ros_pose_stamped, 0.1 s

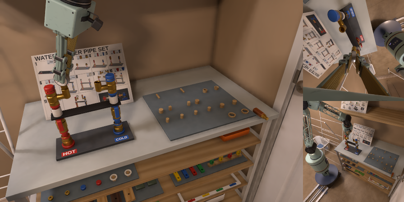R 594 25 316, -9 39 -92, -98 -21 0, 15. Base. Camera 128 -505 623, 75 35 -55, 40 -92 -4
pose: {position: {x: 0.5944, y: 0.0251, z: 0.3164}, orientation: {x: -0.760, y: 0.617, z: 0.161, w: 0.128}}
gripper: {position: 0.0146}
base: {forward: 0.0000, left: 0.0000, turn_left: 0.000}

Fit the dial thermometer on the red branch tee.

pose: {position: {x: 0.5956, y: 0.0257, z: 0.3164}, orientation: {x: -0.830, y: 0.516, z: 0.181, w: 0.110}}
gripper: {position: 0.0000}
base: {forward: -0.0001, left: -0.0001, turn_left: 0.000}
